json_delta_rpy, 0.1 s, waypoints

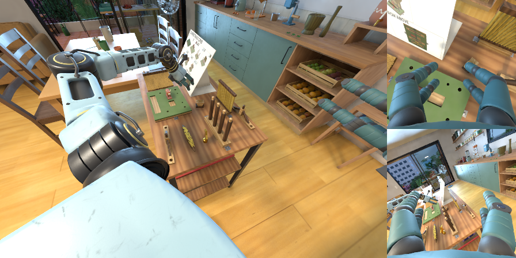R 439 5 386, 58 81 -7, 73 -56 -38, 112, tips 19 -66 131, 19 66 131, -19 66 131, -19 -66 131. L 502 586 138, 54 2 -84, 9 -100 3, 47, tips 19 32 130, 19 -32 131, -19 -32 131, -19 32 131. Base. Head 49 50. Camera 103 60 539, 42 49 -77, 76 -65 0

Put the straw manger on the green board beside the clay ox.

{"right": {"position": {"x": 0.3, "y": -0.4, "z": 0.2}, "rotation": {"roll": 0.1, "pitch": -0.1, "yaw": 0.0}}, "left": {"position": {"x": 18.3, "y": -28.0, "z": -3.0}, "rotation": {"roll": 0.5, "pitch": -1.1, "yaw": -15.3}, "grip": 0.43, "thumb": {"thumb_x": 0.0, "thumb_y": 0.2, "thumb_z": 0.0}, "index": {"index_x": 0.0, "index_y": -0.3, "index_z": 0.0}, "middle": {"middle_x": 0.0, "middle_y": -0.4, "middle_z": 0.0}, "ring": {"ring_x": 0.0, "ring_y": 0.3, "ring_z": 0.0}}, "base": {"forward": -0.1, "left": 0.3, "turn_left": 0.0}, "head": {"pan": -0.3, "tilt": -0.2}}
